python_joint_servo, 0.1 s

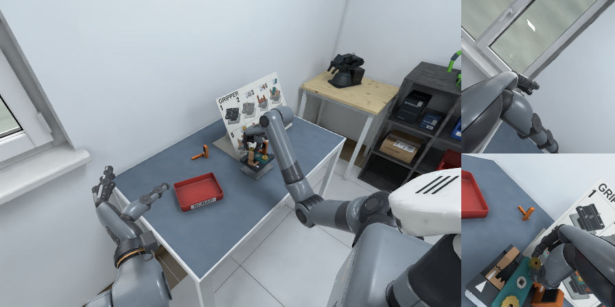R joints 31 20 32 97 17 -98 -18, 581 -490 897, 2 -1 -100, 100 -3 2, 8, tips 16 29 123, 25 62 125, 6 44 70, -13 40 62. L joints 29 25 7 125 -135 56 -97, 557 69 1204, 39 -92 -1, -91 -39 -14, 96, tips 17 13 122, 29 -106 123, 6 -107 125, -18 -107 121. Torso joints 555. Camera 198 255 1582, 42 -63 -65, -84 -55 0
right.servo_j([0.546, 0.354, 0.557, 1.687, 0.296, -1.706, -0.320])
right.gripper.move(0.008)
right.move_thumb(0.016, 0.029, 0.123)
right.move_index(0.025, 0.062, 0.125)
right.move_middle(0.006, 0.044, 0.070)
right.move_ring(-0.013, 0.040, 0.062)
left.servo_j([0.510, 0.435, 0.130, 2.178, -2.355, 0.979, -1.702])
left.gripper.move(0.096)
left.move_thumb(0.017, 0.013, 0.122)
left.move_index(0.029, -0.106, 0.123)
left.move_middle(0.006, -0.107, 0.125)
left.move_ring(-0.018, -0.107, 0.121)
torso.move(0.555)

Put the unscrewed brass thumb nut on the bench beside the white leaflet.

right.servo_j([0.547, 0.356, 0.558, 1.689, 0.296, -1.710, -0.319])
right.gripper.move(0.000)
right.move_thumb(0.019, 0.042, 0.119)
right.move_index(0.024, 0.047, 0.119)
right.move_middle(0.006, 0.044, 0.068)
right.move_ring(-0.013, 0.040, 0.060)
left.servo_j([0.510, 0.435, 0.130, 2.180, -2.355, 0.980, -1.701])
